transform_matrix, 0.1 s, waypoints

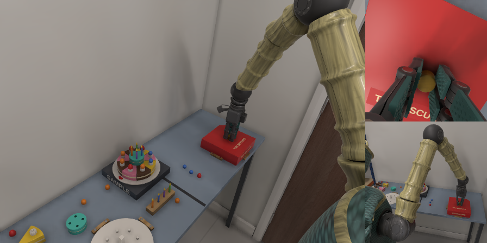R 613 -505 72, 0 0 -100, 17 -99 0, 20. Base. Camera 224 387 714, 51 -67 -53, -75 -65 10
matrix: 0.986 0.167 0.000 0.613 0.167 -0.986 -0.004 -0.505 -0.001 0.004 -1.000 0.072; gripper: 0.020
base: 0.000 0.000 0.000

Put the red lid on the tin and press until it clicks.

matrix: 0.986 0.167 0.004 0.613 0.167 -0.986 -0.009 -0.504 0.002 0.009 -1.000 0.070; gripper: 0.000
